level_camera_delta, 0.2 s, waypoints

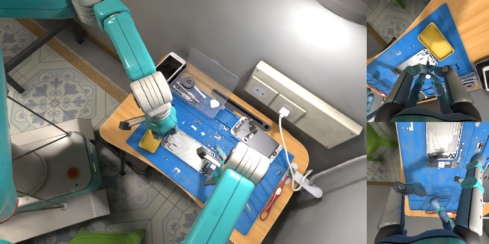R 142 704 105, 0 100 0, 99 0 16, 16, tips 0 -15 111, 93 0 111, 0 14 111, -95 0 110. L -20 691 244, 11 99 -3, -90 11 43, 4, tips 0 8 123, 8 0 123, 0 -9 123, -10 0 124. Base. Camera 785, 4 93 36, 100 -5 0

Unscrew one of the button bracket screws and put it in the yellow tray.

R500500500500500500501i503500496m500500500r499500499 L500500500496463502496t500492496i489502494m499512493r513502493 B500500500
